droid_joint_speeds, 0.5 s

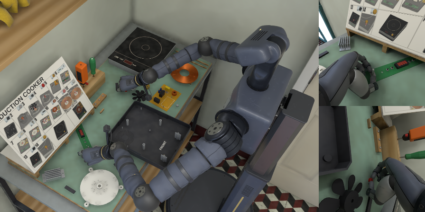R joints 63 22 -92 75 23 -47 29, 656 -84 836, 32 -35 -88, 74 67 1, 1, tips 17 34 106, 18 57 108, 7 44 67, -10 41 60, -21 40 54. L joints 43 55 -76 93 6 -48 137, 604 317 836, 46 -38 -80, -62 -78 1, 4, tips 18 -33 107, 19 -57 108, 6 -45 62, -10 -43 56, -22 -42 51. Torso joints 757. Base. Camera 26 934 2253, 24 -57 -79, -87 -48 8

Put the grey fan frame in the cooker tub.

[0.00, 0.00, 0.00, 0.00, 0.00, 0.00, 0.00, 0.94, -0.001, -0.015, 0.004, -0.001, 0.014, 0.004, 0.000, 0.000, 0.000, 0.000, 0.000, 0.000, 0.000, 0.000, 0.000, 0.00, 0.00, 0.00, 0.00, 0.00, 0.00, 0.00, 0.91, 0.000, 0.021, 0.007, -0.003, -0.021, 0.010, 0.000, 0.000, 0.000, 0.000, 0.000, 0.000, 0.000, 0.000, 0.000, 0.000, 0.000, 0.000, 0.000]
